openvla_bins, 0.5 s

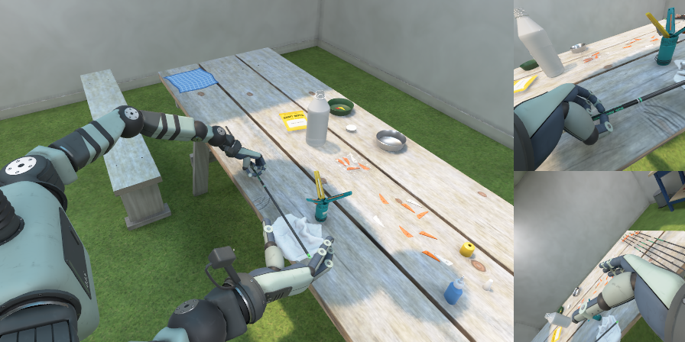R 62 96 525, 21 -64 73, 95 30 -1, 81, tips 13 -10 103, 18 89 104, 3 90 105, -11 90 102. L 7 18 1194, 30 95 13, -88 33 -34, 0, tips 15 -27 90, 17 -42 91, 5 -37 55, -9 -36 49. Camera 1571, -3 -77 -64

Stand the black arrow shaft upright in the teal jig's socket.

128 128 128 128 128 128 255 128 128 128 128 128 128 128 128 128 128 128 128 127 121 122 128 128 128 0 128 127 129 128 130 127 128 128 129 128 129 129
